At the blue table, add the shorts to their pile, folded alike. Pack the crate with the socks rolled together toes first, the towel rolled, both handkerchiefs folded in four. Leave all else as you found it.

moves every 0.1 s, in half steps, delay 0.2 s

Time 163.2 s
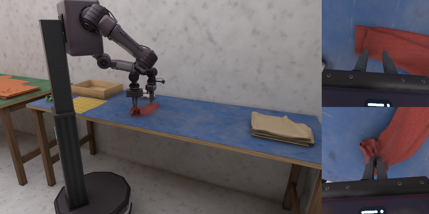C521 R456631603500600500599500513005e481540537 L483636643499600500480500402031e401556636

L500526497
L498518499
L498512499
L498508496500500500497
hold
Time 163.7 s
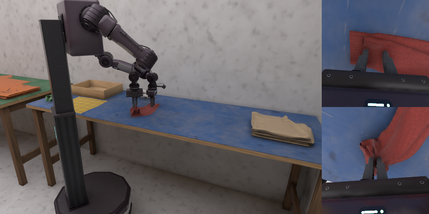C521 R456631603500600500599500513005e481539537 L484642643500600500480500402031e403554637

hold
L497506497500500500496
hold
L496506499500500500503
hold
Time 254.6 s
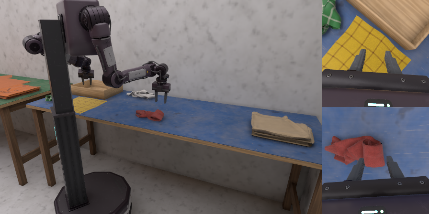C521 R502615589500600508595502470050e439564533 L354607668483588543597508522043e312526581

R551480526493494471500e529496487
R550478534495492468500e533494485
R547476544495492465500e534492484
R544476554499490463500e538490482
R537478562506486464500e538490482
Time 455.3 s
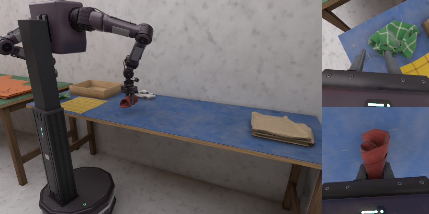C521 R445624614502600503588500453024e477508564 L280607664467588533581508559043e276526567

R478444549507510495500
R475450552505510497500
R478462549505506497500e497486542
R484476536504504498500
R490488518
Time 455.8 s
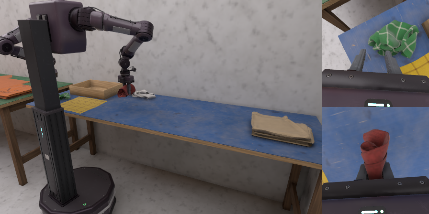C521 R439610626505600508584500446023e477505571 L280607664467588533581508559043e276526567

hold
hold
hold
hold
hold
B500500501
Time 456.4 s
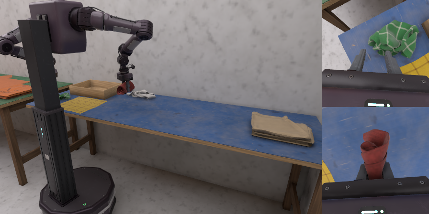C521 R438608629505599509584500446023e477504573 L280607664467588533581508559043e276526567

B500505509
B500515524
B499526540
B499534553
B498539562
B498541565
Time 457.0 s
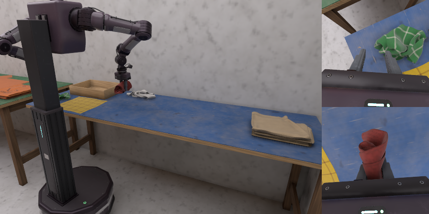C521 R427608641504599509588501453023e468504593 L267606662464588530575509566043e269526564

B498541565
B498538560
B498531550
B499523537
B500513521
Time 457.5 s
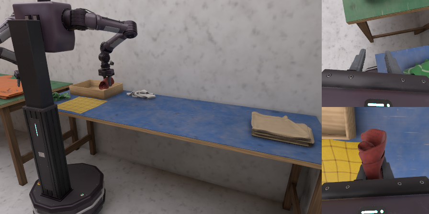C521 R389608668503599510597500475023e442504630 L229607651458588520557508581043e255526557

hold
hold
R504502498
hold
hold
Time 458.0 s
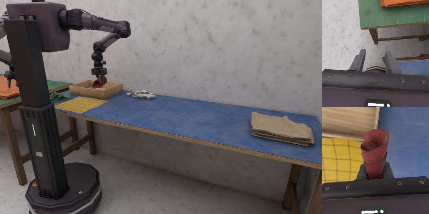C521 R381608673502599510598500480023e438504635 L222607647457588518553508584043e253526555

hold
hold
hold
R497502513500502500500
R491502529500506500500
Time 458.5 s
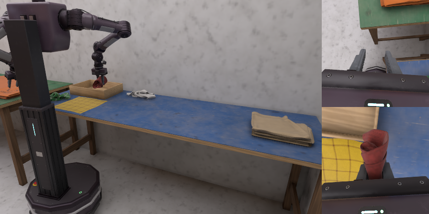C521 R381608673502599510598500480023e438504635 L221607647457588518553508584043e253526555

R487502547500510500500
R487502559499512502500
R488502562497512500500
R489502561498512499500
R489504561500512500500e465500536
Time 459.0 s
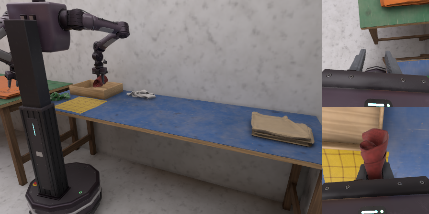C521 R379608685502600509596500473023e431506643 L221607647457588518553508584043e253526555

R493508559499512502500
R494516557496512502500
R495524553493512502500
R498524543496510502500
R499520530499506502500
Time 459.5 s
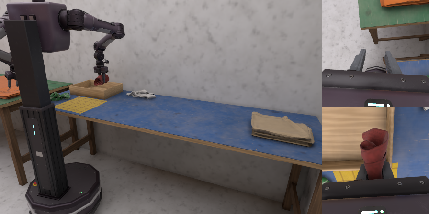C521 R376611701502600505592500462023e420509653 L221607647457588518553508584043e253526555

R499512514499504502500
hold
hold
hold
hold
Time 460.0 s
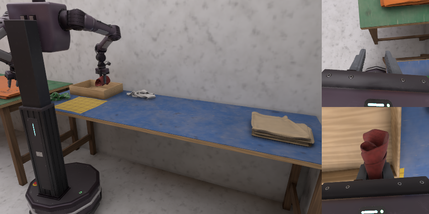C521 R376614707501600503590500457023e416511655 L221607647457588518553508584043e253526555

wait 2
R501516498
R501532498
R500548497497500500500
R498556499e474524507
R500556500499500502500e474522507
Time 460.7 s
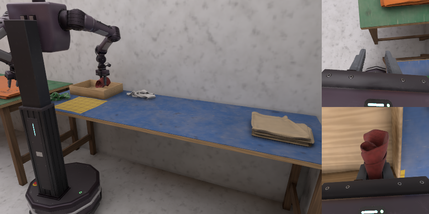C521 R376621707501600502590500457023e414514655 L221607647457588518553508584043e253526555

R500550500497500503500
R501542498
R503536497
R505530497
R507526495
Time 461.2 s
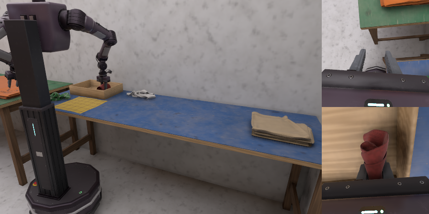C521 R377633707500600500591500457023e407520656 L221607647457588518553508584043e253526555

R509522495
R508518494
R509514495
R508514496
R507510495
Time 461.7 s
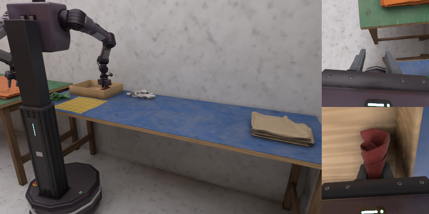C521 R379639706500600500591500458023e406523655 L221607647457588518553508584043e253526555

R504506495
R504504495
hold
hold
hold
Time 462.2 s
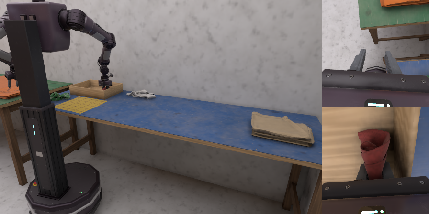C521 R380640706500600500591501458023e407524654 L221607647457588518553508584043e253526555

R498504499498500499508
R494506501498500499520
R492504501500500500500
R487502503502500501533
R485502506
R482502506500500500532
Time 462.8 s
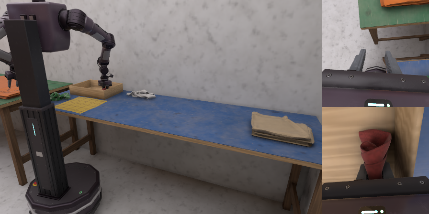C521 R379640706500600500590500457030e405525655 L221607647457588518553508584043e253526555

R482500506
R481500508500500500517
R484500507
R485500506500500500507
R489498504
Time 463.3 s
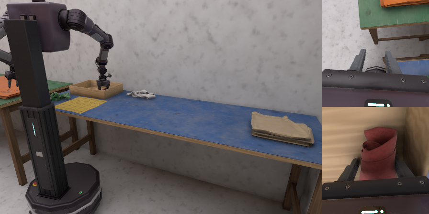C521 R374641708500600500590500457083e400525657 L221607647457588518553508584043e253526555

R494496501
R498490499
R500482497
R501466498e523476503
R500450497500500500503e530466504
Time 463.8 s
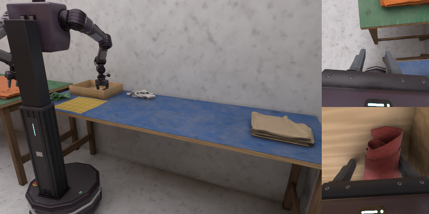C521 R372639709500600500590500457090e400524657 L221607647457588518553508584043e253526555

R498438496e536462501
R499434494e537460499
R499434492503500500500
R495438488504500498500
R493438484505500497500
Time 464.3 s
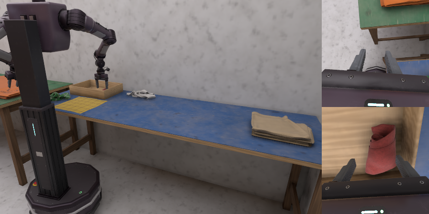C521 R372623708500600500590500457093e410514657 L221607647457588518553508584043e253526555

R493440484505500497500
R497464487504500498500
hold
R500502497
R498502499
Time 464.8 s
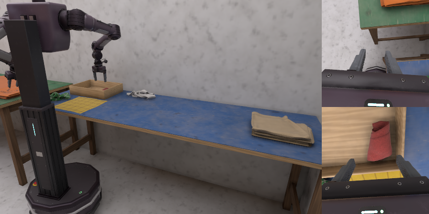C521 R371609705502600505590500457093e417509655 L221607647457588518553508584043e253526555

hold
hold
hold
R516498490500500500495
R535492480501502498487
R558486467e552480465
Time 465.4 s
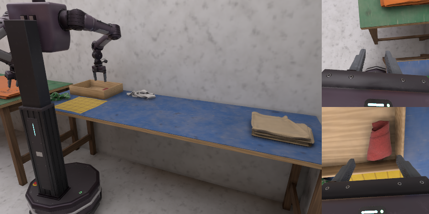C521 R371609705502600505590500457093e418509654 L221607647457588518553508584043e253526555

R573484459503502500485e562476453
R580486457503504500500e566478443
R581488458503504500494e562482437
R581490461503504500500e555482436
R582492464503504500495
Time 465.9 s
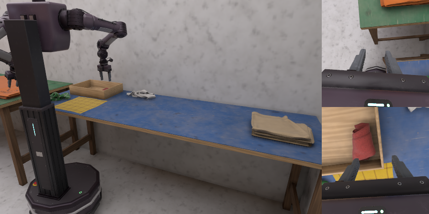C521 R389605695503600507589501455067e434504641 L221607647457588518553508584043e253526555

R582494464504504498500
R583494462504504498495
R583494462503504500500
R582496464503504500496
R582498464503504500500e522486435
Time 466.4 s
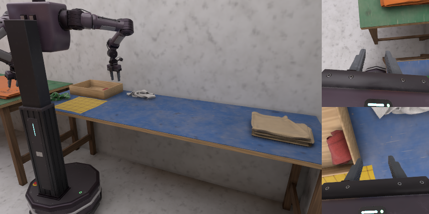C521 R412603685504599510588501452056e446500621 L221607647457588518553508584043e253525555

R579498464501504498500e518484440
R565498471503504497500e514488449
R545502477
R522502489
R507500495500502500497
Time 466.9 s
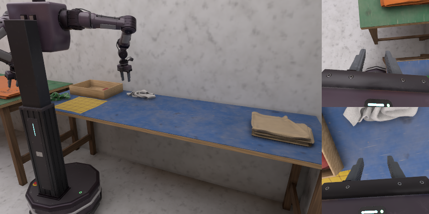C521 R432602677505599513586502449052e450497607 L221607647457588518553508584043e253526555

hold
R498502499
hold
hold
hold
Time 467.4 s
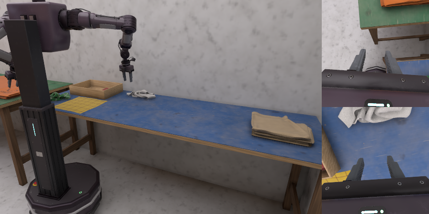C521 R434602676505599513585502448049e450497606 L221607647457588518553508584043e253526555

L500502500
L505504507501502498500
L512506517501508498500
L523510529501514496500
L534512541502518494500e481516513
L545512553505524494500e472520518
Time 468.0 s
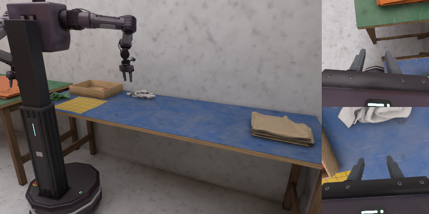C521 R434602676505599513585502448049e450497606 L224608651460589521558507581043e252527556

L557514563506530492500e470526524
L566512570505534491500e468532533
L577508574505540491500e465532539
L587506577506546492500e462534543
L594504578507550495500e458536554
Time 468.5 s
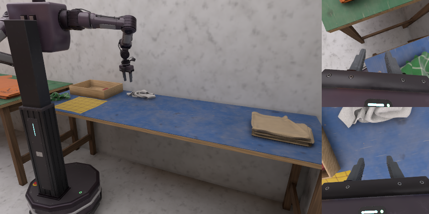C521 R434602676505599513585502448049e450497606 L241610668474590535580499561043e243535564

L599500574508554496500e455534561
L605498568508558499500e452532567
L605494561507562504500e453530576
L602494553508566506500e451524584
L598494545508568509500e452518590
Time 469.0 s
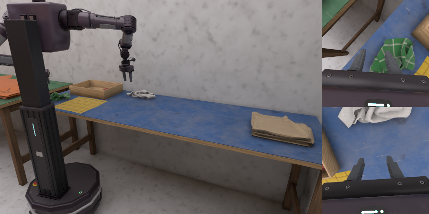C521 R434602676505599513585502448049e450497606 L269610688497587549599496512043e230545583

L594492534508566509500e454512597
R498500499 L588490526508560509500e461504598
L585490516508554506500e468498595
L585484508506546499500e476496592
L585480498504536493500e483494587
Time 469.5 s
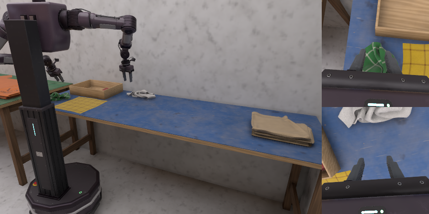C521 R434602676505599513585502448049e450497606 L294607698519584550589507455043e218547610

L589476490503528487500e491492583
L589474480498524483500e496490580
L584474471494520482500e502488577
L572476463490518484500e503484575
L557482459487516487500e503478572
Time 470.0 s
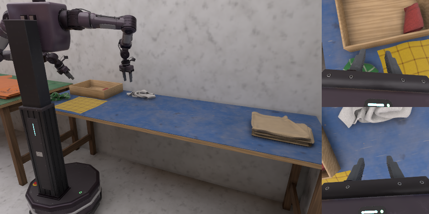C521 R434602676505599513585502448049e450497606 L318600695541581543574499433043e216545633

L541488456485514490500e500474570
L524496455484512494500e501468565
L506502458483510502500e499464561
L491506461483508504500e500460557
L478512467481504508500e499458551
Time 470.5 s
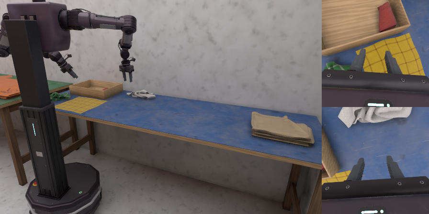C521 R434602676505599513585502448049e450497606 L327598684549583527565485425043e216537651

L465514471483500512500e499456546
L455514476483498514500e498456540
L446516481484494516500e498456534
L442514486485492519500e496458530
L436512489485490519500e497456526
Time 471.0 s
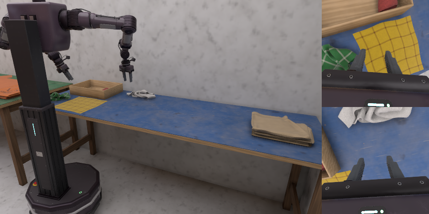C521 R434602676505599513585502448049e450497606 L317601677539591513568481429043e214525663

L434510492486486520500e495458522
L431508495489486520500e494460516
L436506496490486518500e494462513
L437504498490484518500e495466512
L440502497492484516500e496470507
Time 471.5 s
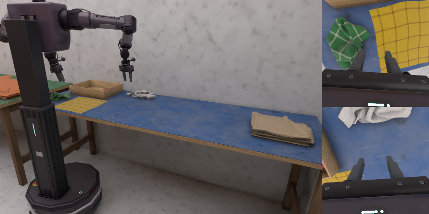C521 R434602676505599513585502448049e450497606 L299603675522597506579486440043e213513667

L442500499494484516500e496472505
L447498498496486515500e495474503
L454498499494486513500e496478505
L460498498495488512500e499482504
L467498499497490510500e497486503
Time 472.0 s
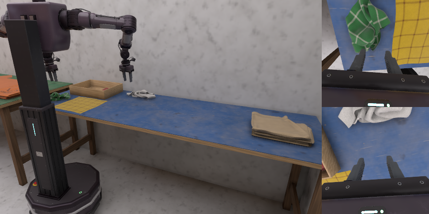C521 R434602676505599513585502448049e450497606 L284603675507600502588495453043e211506668

L473498498498492509500e497488503
L478498498498494506500e497490500
L487500497500494503500e498494499
L493502499
L498502499500500500500
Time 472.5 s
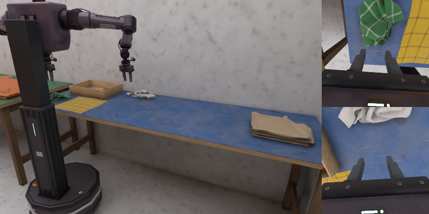C521 R434602676505599513585502448049e450497606 L278602675500600500592500460043e210502668

L498500499
hold
hold
L506504487502506501500
L513508472503514505497
